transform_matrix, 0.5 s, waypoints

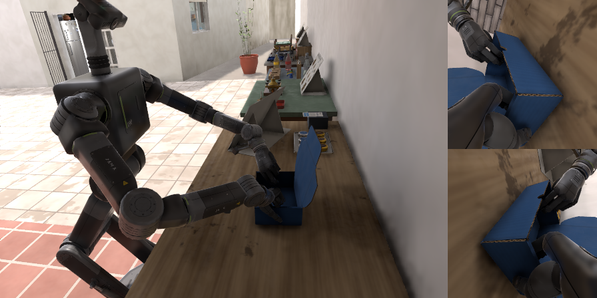R 560 -116 35, 52 1 -85, -1 100 0, 4, tips 14 37 124, 23 56 124, 5 56 124, -10 44 56, -22 42 51. L 558 117 34, 52 0 -85, 0 100 0, 4, tips 13 -36 124, 22 -55 123, 6 -55 123, -10 -44 55, -22 -42 51. Base. Camera 517 -910 664, -14 90 -42, 99 11 -8
right matrix: -0.855 -0.013 0.519 0.560 -0.011 1.000 0.005 -0.116 -0.519 -0.001 -0.855 0.035; gripper: 0.004; thumb: 0.014 0.037 0.124; index: 0.023 0.056 0.124; middle: 0.005 0.056 0.124; ring: -0.010 0.044 0.056; little: -0.022 0.042 0.051
left matrix: -0.852 0.004 0.523 0.558 0.003 1.000 -0.003 0.117 -0.523 -0.001 -0.852 0.034; gripper: 0.004; thumb: 0.013 -0.036 0.124; index: 0.022 -0.055 0.123; middle: 0.006 -0.055 0.123; ring: -0.010 -0.044 0.055; little: -0.022 -0.042 0.051
base: 0.000 0.000 0.000

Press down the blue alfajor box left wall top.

right matrix: -0.853 -0.014 0.521 0.560 -0.010 1.000 0.010 -0.113 -0.522 0.003 -0.853 0.031; gripper: 0.003; thumb: 0.014 0.036 0.124; index: 0.023 0.057 0.124; ring: -0.010 0.043 0.056; little: -0.021 0.042 0.051
left matrix: -0.851 0.008 0.525 0.558 0.004 1.000 -0.008 0.114 -0.525 -0.005 -0.851 0.030; gripper: 0.003; thumb: 0.012 -0.035 0.124; index: 0.022 -0.056 0.123; ring: -0.010 -0.043 0.056; little: -0.021 -0.042 0.050
